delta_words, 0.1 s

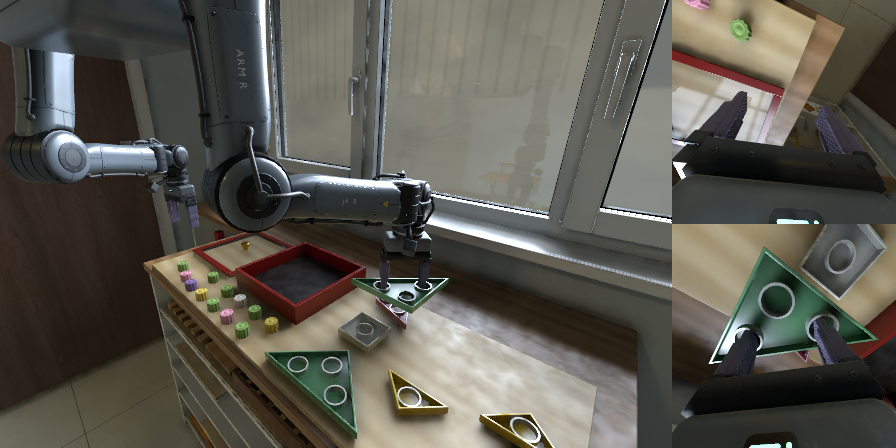R 156 370 608, 0 100 0, -100 0 -1, 77. L -496 335 932, 0 100 0, -84 0 55, 94. Base. Camera 1206, 0 35 94, 100 -1 0

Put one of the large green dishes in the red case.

R left 44 away 28 ccw 6 close 39 B500500500
